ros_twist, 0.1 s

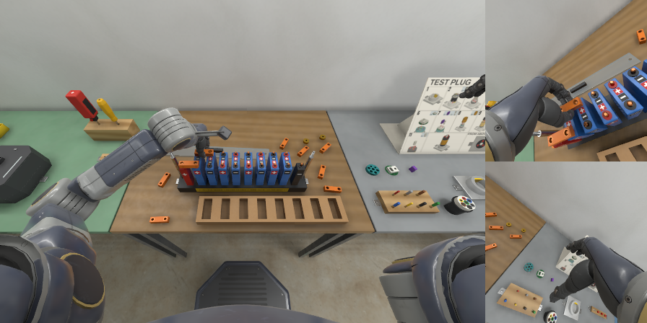R 450 -568 354, 0 -1 -100, 100 1 0, 96, tips 15 -12 123, 21 106 124, 4 106 125, -13 107 122, -28 104 102. L 481 126 162, 0 0 -100, -100 -2 0, 15, tips 15 -31 124, 24 -60 125, 7 -61 125, -10 -43 56, -22 -41 51. Base. Head 0 54. Camera 106 -2 627, 58 0 -81, 0 -100 0

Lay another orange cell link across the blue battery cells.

right_twist: {linear: {x: 0.000, y: 0.000, z: 0.000}, angular: {x: 0.00, y: 0.00, z: 0.00}}
right_gripper: {position: 0.096}
right_thumb: {thumb_x: 0.000, thumb_y: 0.000, thumb_z: 0.000}
right_index: {index_x: 0.000, index_y: 0.000, index_z: 0.000}
right_middle: {middle_x: 0.000, middle_y: 0.000, middle_z: 0.000}
right_ring: {ring_x: 0.000, ring_y: 0.000, ring_z: 0.000}
right_little: {little_x: 0.000, little_y: 0.000, little_z: 0.000}
left_twist: {linear: {x: 0.000, y: 0.000, z: 0.000}, angular: {x: 0.00, y: 0.00, z: 0.00}}
left_gripper: {position: 0.019}
left_thumb: {thumb_x: -0.001, thumb_y: 0.017, thumb_z: 0.001}
left_index: {index_x: 0.001, index_y: -0.017, index_z: -0.001}
left_middle: {middle_x: 0.001, middle_y: -0.018, middle_z: 0.000}
left_ring: {ring_x: 0.000, ring_y: 0.000, ring_z: 0.000}
left_little: {little_x: 0.000, little_y: 0.000, little_z: 0.000}
cmd_vel: {linear: {x: 0.000, y: 0.000}, angular: {z: 0.00}}
head: {pan: 0.00, tilt: 0.00}
